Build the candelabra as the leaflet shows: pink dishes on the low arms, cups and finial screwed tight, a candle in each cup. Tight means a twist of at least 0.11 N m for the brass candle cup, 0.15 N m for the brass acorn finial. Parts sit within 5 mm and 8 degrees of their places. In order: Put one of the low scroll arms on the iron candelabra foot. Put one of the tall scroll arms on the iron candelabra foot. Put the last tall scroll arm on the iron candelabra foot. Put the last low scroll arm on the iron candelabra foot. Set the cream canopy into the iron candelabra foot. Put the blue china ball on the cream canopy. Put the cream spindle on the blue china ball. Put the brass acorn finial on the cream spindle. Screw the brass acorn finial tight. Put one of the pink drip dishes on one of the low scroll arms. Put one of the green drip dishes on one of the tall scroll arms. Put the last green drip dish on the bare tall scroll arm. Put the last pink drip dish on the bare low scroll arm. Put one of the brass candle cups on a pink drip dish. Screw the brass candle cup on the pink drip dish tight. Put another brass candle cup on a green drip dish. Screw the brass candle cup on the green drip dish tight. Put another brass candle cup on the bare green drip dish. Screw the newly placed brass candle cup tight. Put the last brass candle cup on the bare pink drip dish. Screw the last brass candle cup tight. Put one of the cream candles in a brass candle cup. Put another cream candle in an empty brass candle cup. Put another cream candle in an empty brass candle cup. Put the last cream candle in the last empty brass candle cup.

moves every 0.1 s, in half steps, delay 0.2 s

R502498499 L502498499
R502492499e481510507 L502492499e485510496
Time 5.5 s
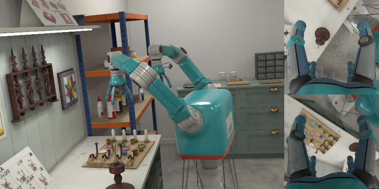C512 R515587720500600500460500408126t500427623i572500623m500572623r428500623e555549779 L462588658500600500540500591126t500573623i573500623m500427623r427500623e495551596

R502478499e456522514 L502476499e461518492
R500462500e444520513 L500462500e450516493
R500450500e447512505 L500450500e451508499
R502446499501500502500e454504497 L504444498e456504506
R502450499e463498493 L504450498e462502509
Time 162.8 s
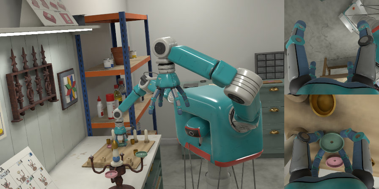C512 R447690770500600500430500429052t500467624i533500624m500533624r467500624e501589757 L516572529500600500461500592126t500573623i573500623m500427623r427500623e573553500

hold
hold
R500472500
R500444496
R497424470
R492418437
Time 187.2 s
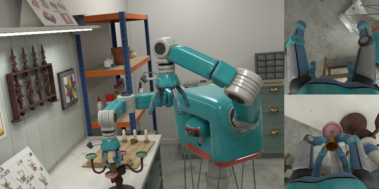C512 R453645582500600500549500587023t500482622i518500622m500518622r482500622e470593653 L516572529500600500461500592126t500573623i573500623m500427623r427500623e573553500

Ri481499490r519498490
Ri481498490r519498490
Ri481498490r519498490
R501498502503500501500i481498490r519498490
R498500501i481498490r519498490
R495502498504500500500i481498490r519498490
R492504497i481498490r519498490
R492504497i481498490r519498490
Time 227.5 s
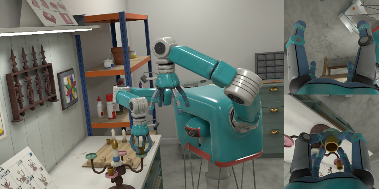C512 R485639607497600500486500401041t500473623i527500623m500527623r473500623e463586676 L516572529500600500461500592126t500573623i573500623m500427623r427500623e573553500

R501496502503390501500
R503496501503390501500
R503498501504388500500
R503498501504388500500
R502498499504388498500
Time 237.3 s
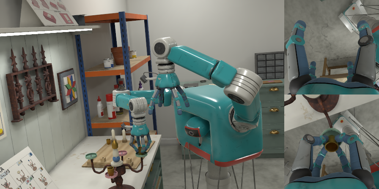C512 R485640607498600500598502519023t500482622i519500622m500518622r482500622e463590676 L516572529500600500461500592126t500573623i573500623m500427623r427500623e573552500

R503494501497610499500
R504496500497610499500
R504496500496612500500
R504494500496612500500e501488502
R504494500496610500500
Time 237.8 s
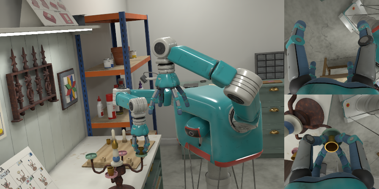C512 R485640607497600500558502419023t500481622i518500622m500518622r482500622e463587676 L516572529500600500461500592126t500573623i573500623m500427623r427500623e573553500

R504494500497610499500
R504494500497610499500
R504494500496612502500e503482501
R504494500496612502500
R504494500496610500500i482499491m501482491r518499491
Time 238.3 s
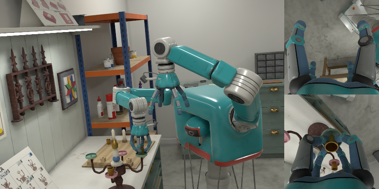C512 R485640607498600500470500405023t500482622i518500622m500518622r482500622e463586676 L516572529500600500461500592126t500573623i573500623m500427623r427500623e573552500

R504494500496610500500i482499491r518499491
R504494500496612500500i482499491r518499491
R504494500496612500500i482499491r518499491
R504494500497610499500i482499491m501481490r518499491e503484501
R504494500497610499500t500509496i486499493m500486493r514499493
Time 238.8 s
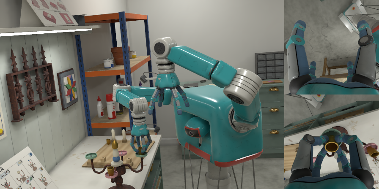C512 R485640607497600500402497478023t500482621i518500622m500518622r482500622e464582676 L516572529500600500461500592126t500573623i573500623m500427623r427500623e573553500

R504494500496612500500t500503499i495500498m500495498r505500498
R505496502496604500500t500499500i501500500m500501500r499500500
R505496502498564501500t500498500i502500500m500502500r498500500
R503496501500514500500t500497500i503500500m500503500r497500500
R503496501503458501500t500496500i503500500m500503500r496500500
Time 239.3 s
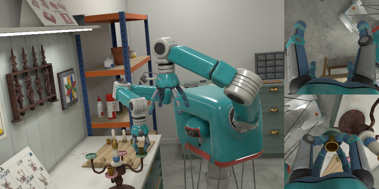C512 R485640607497600500435498576026t500481622i520500623m500520623r481500622e465579676 L516572529500600500461500592126t500573623i573500623m500427623r427500623e573553500

R501496502503414501500t500495501i505500500m500505500r494500501
R500498500503394501500t500495501e498508501
R500498500503390501500r496500501
R501498502504388500500m500502500
R503498501504388500500t500499500r498500500
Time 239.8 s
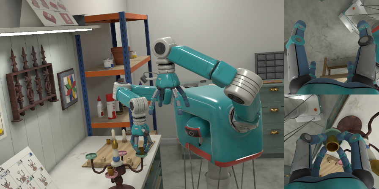C512 R485639607497600500407497535036t500475623i525500623m500525623r476500623e464580676 L516572529500600500461500592126t500573623i573500623m500427623r427500623e573553500

R503498501504388498500
R501496502503388501500t500499500i501500500e498510501
R500498500503390501500
R500498500504390500500
R503498501504388500500e499508498
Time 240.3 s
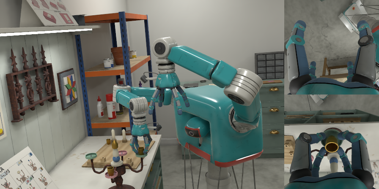C512 R485639607497600500423498437040t500473623i527500623m500527623r473500623e464584676 L516572529500600500461500592126t500573623i573500623m500427623r427500623e573553500

R503498501503388501500t500504500i497500500m500497500r504500500
R503498501503388501500t500511500i489500500m500489500r511500500
R501496502504396500500t500511500r511500500
R500496500502436499500t500502499i497500499m500496499r504500499
R502498499500476500500t500505497i492500496m500491496r510500495
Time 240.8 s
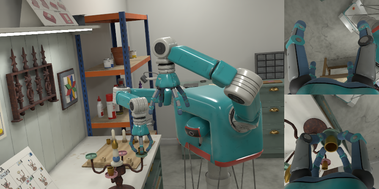C512 R485640607497600500525501403030t500479623i522500623m500522623r478500623e463587676 L516572529500600500461500592126t500573623i573500623m500427623r427500623e573553500

Rt500509495i488500494m500486493r515500492
Rm500487494
R503496501500508500500
R503496501500546500500i490500496r513500494e502488499
R503496501497588499500
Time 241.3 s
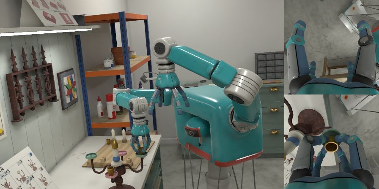C512 R485640607497600500543501410024t500481622i518500622m500519622r481500622e463587676 L516572529500600500461500592126t500573623i573500623m500427623r427500623e573553500

R503496501496606500500
R503496501496604500500
R503496501498582501500
R503496501500556500500
R503496501498542501500
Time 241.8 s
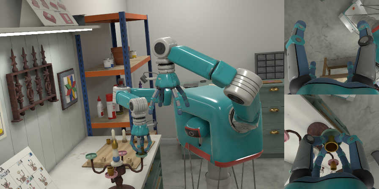C512 R485640607497600500472499404024t500481622i518500622m500519622r481500622e463585676 L516572529500600500461500592126t500573623i573500623m500427623r427500623e573553500

R503496501498540501500
R503494501497540499500
R503496501499540498500
R503496501500540500500
R503496501498540501500
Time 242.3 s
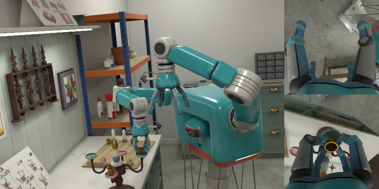C512 R485640607497600500431498428024t500482622i518500622m500519622r481500622e464585676 L516572529500600500461500592126t500573623i573500623m500427623r427500623e573553500

R503496501498538501500e502490499
R503496501498538501500
R503496501498540501500
R503496501500540500500i490499496r513499494
R503496501499540498500i490499496m499488494r513499494
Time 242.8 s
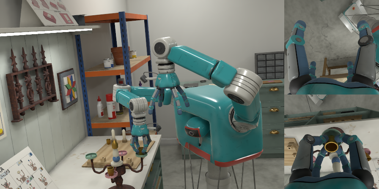C512 R485640607497600500411497455024t500482622i518500622m500519622r481500622e464583676 L516572529500600500461500592126t500573623i573500623m500427623r427500623e573553500

R504496500497540499500t500509496i488499495m499486493r515499493
R503496501498540501500t500510495i486499493m499484491r517499491
R503494501500538500500t500512494i484499492m499482490r519499490
R504494500500528500500i484499492m499482491r519499490
R504496500498518501500i484499492m499482491r519499490
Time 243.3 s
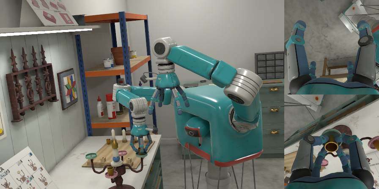C512 R485640607497600500400497491023t500482622i518500622m500519622r481500622e464582676 L516572529500600500461500592126t500573623i573500623m500427623r427500623e573553500

R504496500498514501500t500511494i485499492m499482491r519499490
R504496500500514500500
R503496501500498500500
hold
hold
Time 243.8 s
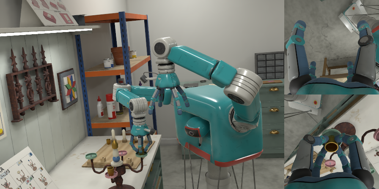C512 R485640607497600500401497510023t500482622i518500622m500519622r481500622e464582676 L516572529500600500461500592126t500573623i573500623m500427623r427500623e573553500

hold
hold
R504496500500514500500i485499492m499482490r519499490
R504496500500530500500i485499492m499482490r519499490
R504496500500538500500i485499492m499482490r519499490
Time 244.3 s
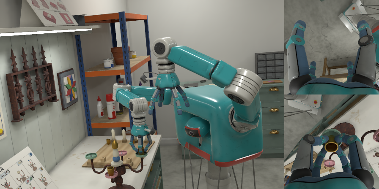C512 R485640607497600500401497511023t500482622i518500622m500519622r481500622e464582676 L516572529500600500461500592126t500573623i573500623m500427623r427500623e573553500

R504494500498536501500i485499492m499482490r519499490
R504496500498522501500i485499492m499482490r519499490
R505496502i485499492m499482490r519499490
Ri485499492m499482490r518499490
Ri485499492m499482490r518499490
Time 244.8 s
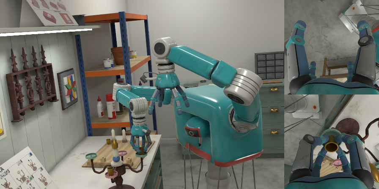C512 R485640607497600500406497533023t500482622i518500622m500519622r481500622e464581676 L516572529500600500461500592126t500573623i573500623m500427623r427500623e573553500

R503496501500500500500i485499492m499482490r518499490
Ri485499492m499482490r518499490
Ri485499493m499482491r518499491
Ri485499493m499482491r518499491
R503498501500500500500i485499493m499482491r518499491
Ri485498492m499482490r518499490
Ri485498492m499482490r518498490
Ri485498492m499482490r518498490
R503496501i485498493m499483491r517498491
R503496501500502500500t500505498i493499497m499492496r509499496
R504494500500504500500t500499500i500500501m500500501r500500501
Rt500498500i502500500m500501500r499500500
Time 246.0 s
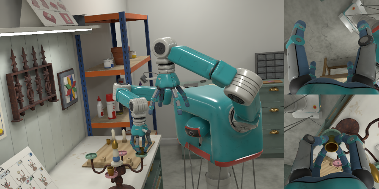C512 R485640607497600500405497532023t500482622i518500621m500518622r481500622e464582676 L516572529500600500461500592126t500573623i573500623m500427623r427500623e573553500

Rt500497500i503500500m500502500r497500500
Rt500496500i504500499m500503499r497500499
Rt500495500i505500500m500505499r495500499
Rt500495501i505500501m500505500r495500500
Ri504500501m500504501
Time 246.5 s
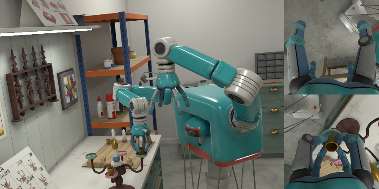C512 R485639607497600500406497534031t500478622i521500622m500522622r478500622e464581676 L516572529500600500461500592126t500573623i573500623m500427623r427500623e573553500

Rt500498501i503500501
hold
Rt500499500
hold
Rt500499500i501500500
hold
R503492501t500499500i502500500m500502500r498500500
R503470501
R498448510500498500500m500501500
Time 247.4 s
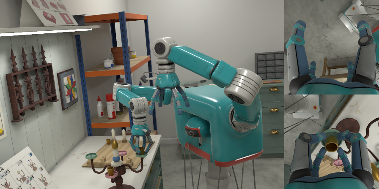C512 R485639607497600500406497534040t500473623i527500623m500527623r473500623e464581676 L516572529500600500461500592126t500573623i573500623m500427623r427500623e573553500

R485440538500496500500
R473450568500492500500
R462484596502492499500
R455518610502490499500
R452532614500490500500
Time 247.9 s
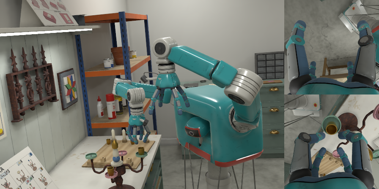C512 R481628617497600500405497530042t500472623i528500623m500528623r472500623e464577691 L516572529500600500461500592126t500573623i573500623m500427623r427500623e573553500

R452534614500488500500
R454534613502488499500
R454532613502488499500e545510612
R457532614502488499500e555502605
R462532616502486499500
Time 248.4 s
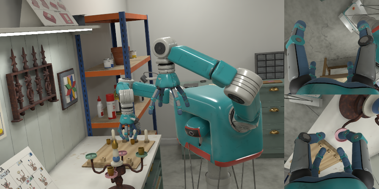C512 R469636645498600500402498521042t500472623i528500623m500528623r472500623e469582718 L516572529500600500461500592126t500573623i573500623m500427623r427500623e573553500

R468534618500486500500
R476534620500486500500
R485534620500486500500
R491532620500486500500
R498532621502486499500
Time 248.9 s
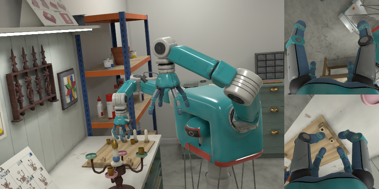C512 R459646677499600500400499509042t500472623i528500623m500528623r472500623e486582744 L516572529500600500461500592126t500573623i573500623m500427623r427500623e573553500

R503534623502486499500
R510534622500486500500
R514532622500486500500
R516532621502486499500
R516532621502486499500
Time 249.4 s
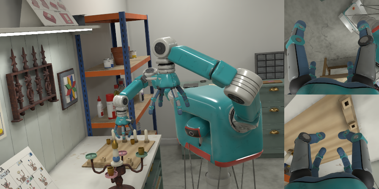C512 R458657713499600499400499495042t500472623i528500623m500528623r472500623e512574758 L516572529500600500461500592126t500573623i573500623m500427623r427500623e573553500

R516534621500488500500
R516534621500488500500
R517532623500488500500
R516532621500488500500
R515532615500490500500
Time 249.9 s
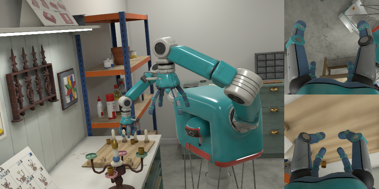C512 R462666743500600500401500485042t500472623i528500623m500528623r472500623e520570759 L516572529500600500461500592126t500573623i573500623m500427623r427500623e573553500

R513534602500492500500
R510538568503494501500
R504536531503496501500
R503520510
R501506502500498500500
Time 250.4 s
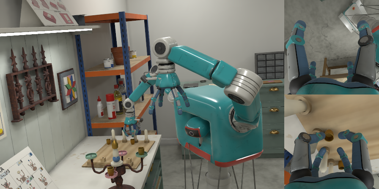C512 R466677772500600500403500476042t500472623i528500623m500528623r472500623e518573760 L516572529500600500461500592126t500573623i573500623m500427623r427500623e573553500

hold
hold
hold
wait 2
R499498498
hold
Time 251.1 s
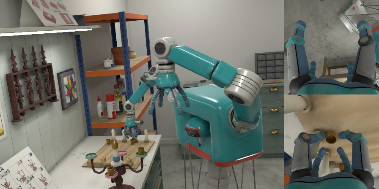C512 R466679773500600500403500475042t500472623i528500623m500528623r472500623e517574760 L516572529500600500461500592126t500573623i573500623m500427623r427500623e573553500

hold
R500500500
R503512501
R504526503t500503500i496500500m500496500r503500500
R503530501t500511500i489500500m500488500r511500500
R501526502t500511500i489500500
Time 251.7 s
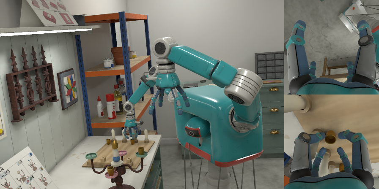C512 R466681772500600500403500475042t500472623i528500623m500528623r472500623e515576760 L516572529500600500461500592126t500573623i573500623m500427623r427500623e573553500

R503514501t500505500i492500500m500495500
Rt500504498i493500497m500493497r506500498
Rt500509495i487500493m500485492r512500493
R500500500t500515492i480500488m500478487r520500488
Rt500512494i484500491m500482490r517500491
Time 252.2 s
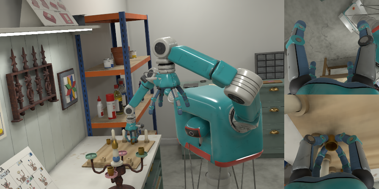C512 R466686773500600500403500475025t500481623i519500623m500520623r480500623e513577760 L516572529500600500461500592126t500573623i573500623m500427623r427500623e573553500

Rt500509496i488500495m500486494r512500495
R500492500m500486494
R500470500500496500500
R500442496500488500500i487500494r513500494
R498414477500472500500e546468504
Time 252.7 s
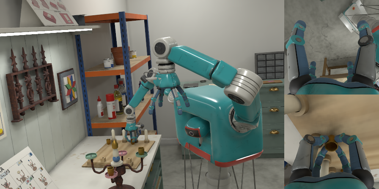C512 R466686773500600500403500475023t500482622i518500622m500519622r481500622e513577760 L516572529500600500461500592126t500573623i573500623m500427623r427500623e573553500

R491400453500454500500t500511495i485500493m500483492r515500493
R483414422500440500500t500512494i483500491m500481490r517500491
R475438397500434500500t500514493i481500490m500479489r519500490
R470458381500428500500
R470468377500424500500m500480489
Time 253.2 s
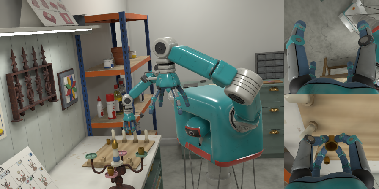C512 R464665762500600500416500445023t500482622i518500622m500518622r481500622e524570760 L516572529500600500461500592126t500573623i573500623m500427623r427500623e573553500

R469470375500422500500
R469470375500420500500
R469470375500416500500
R470472377500414500500
R472472376500412500500
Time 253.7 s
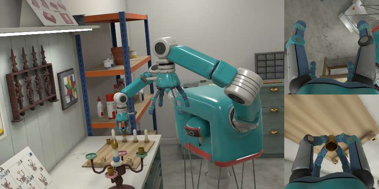C512 R455656729500600500473500404023t500482622i518500622m500518622r481500622e515573759 L516572529500600500461500592126t500573623i573500623m500427623r427500623e573553500

R469470375500412500500
R469470375500412500500e411524447
R470470377500412500500e411518434
R469470375500412500500
R469470375500412500500
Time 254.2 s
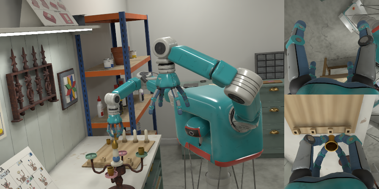C512 R446648691500600500560500420023t500482622i518500622m500518622r481500622e488581746 L516572529500600500461500592126t500573623i573500623m500427623r427500623e573553500

R470470377498414501500
R470470377498416501500
R472468376500420500500
R471470374501422502500e452502386
R469470375499426503500e462498379
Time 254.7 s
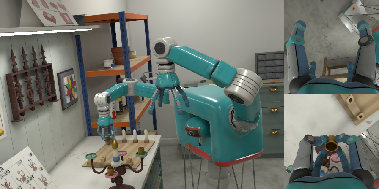C512 R438641660500600500598500482023t500482622i518500622m500518622r481500622e472585725 L516572529500600500461500592126t500573623i573500623m500427623r427500623e573553500

R470470377498430501500e474498375
R472470381500436500500e487494371
R474474390501444502500
R482494420499460503500
R490510456498476501500
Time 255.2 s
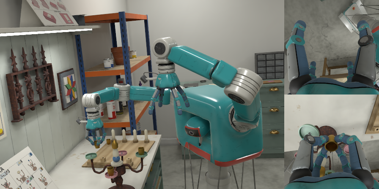C512 R429633623501600501586499552023t500482622i518500622m500518622r481500622e463585684 L516572529500600500461500592126t500573623i573500623m500427623r427500623e573553500

R495512485498488501500
hold
Rt500511494i485499492m499483492r515499493
Rt500509496i488499494m499486494r512499495
Ri488499494m499486494r512499495
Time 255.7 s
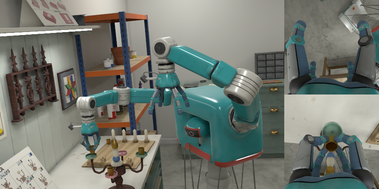C512 R427635614500600500576500565023t500482622i518500622m500518622r481500622e463587678 L516572529500600500461500592126t500573623i573500623m500427623r427500623e573553500

Ri488499494
R503496501i488499494m499486493r513499494
R504496503
hold
hold
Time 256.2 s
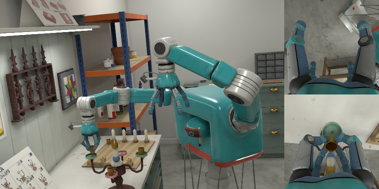C512 R427635615500600500576500565023t500482622i518500622m500519622r481500622e463586678 L516572529500600500461500592126t500573623i573500623m500427623r427500623e573553500

hold
R500498500499500498500
R496500502500500496500
R495502503500500496500
R494504501
R493504503
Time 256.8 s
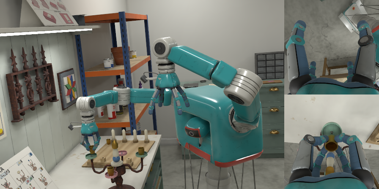C512 R426635615502600500576499565023t500482622i518500622m500519622r481500622e463587677 L516572529500600500461500592126t500573623i573500623m500427623r427500623e573553500

R495504503
R496504502
R500504500
R503504501
R503506501
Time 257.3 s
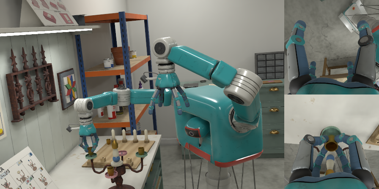C512 R424637615502600500576498565023t500482622i518500622m500519622r481500622e463588676 L516572529500600500461500592126t500573623i573500623m500427623r427500623e573553500

R501506502
R503504501
R504500500t500511495i486499494m499485493r513499494
Rt500512494i484499492m499483492r516499493
R503496501t500514492i482499490m499481490r518499491
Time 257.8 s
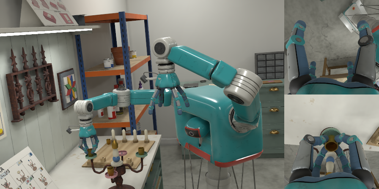C512 R424639615502600500576499565023t500482622i518500622m500518622r481500622e463589677 L516572529500600500461500592126t500573623i573500623m500427623r427500623e573553500

Ri481499489m499480489r518499490
Ri481499490m499480490r518499491
Ri481499490m499480489r518499490
Ri482499490m499480489r518499490
Ri482499490m499480489r518499490
R504496500500510500500t500510495i487499494m499486493r513499494
R504498500502550499500t500509496i488499495m499487494r511499495
R503498501502588499500i487499494m499486493r512499494
R502498499502604499500t500511494i485499492m499484492r514499493
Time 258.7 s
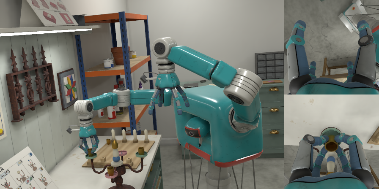C512 R424639615503600500585498552023t500482622i518500622m500518622r481500622e463589676 L516572529500600500461500592126t500573623i573500623m500427623r427500623e573553500

R502498499502608499500t500513493i483499491m499482491r516499492e501498502
R503498501502608499500t500511495i485499493m499485493r514499494
R503498501502608499500t500509496i489498495m499488494r511498495
R503498501504608498500i489498495m499488494r511498495e503496501
R503498501504608498500i488498495m499487494r513498495
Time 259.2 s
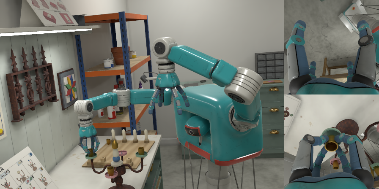C512 R424639615503600499590497457023t500482622i518500622m500518622r481500622e463589677 L516572529500600500461500592126t500573623i573500623m500427623r427500623e573552500

R503498501504608498500i488498494m499486494r513498494
R503498501502608499500t500511494i486498493m499484492r515498493e500494500
R503498501502608499500t500509496i489498495m499487495r512498495
R503496501504608498500i489498495m499487494r512498495
R503496501504610498500t500510495i487498494m499485493r514498493
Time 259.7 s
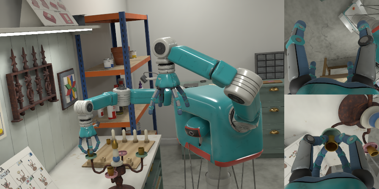C512 R424639615503600499521499402023t500482622i518500622m500519622r481500622e463588676 L516572529500600500461500592126t500573623i573500623m500427623r427500623e573553500

R503498501503610501500t500509496i489498495m499487494r512498495e499492498
R503498501502608499500i489498495m499487494r512498495
R503498501502608499500i488498495m498486494r513498495
R503498501504608498500i488498494m498486493r513498494
R503498501504608498500t500511495i486498493m498484492r515498493e502496499
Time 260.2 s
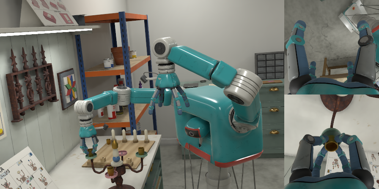C512 R424639615503600499428502430023t500482622i518500622m500519622r481500622e463587676 L516572529500600500461500592126t500573623i573500623m500427623r427500623e573553500

R503498501502608499500t500512494i484498492m498482491r517498492
R503498501502608499500t500513493i483498491m498481490r518498491
R503498501502608499500i483498491m498481490r518498491e500494500
R503498501502608499500i483498491m498481490r517498491
R503498501504608498500t500512494i483498491m498481490r517498491
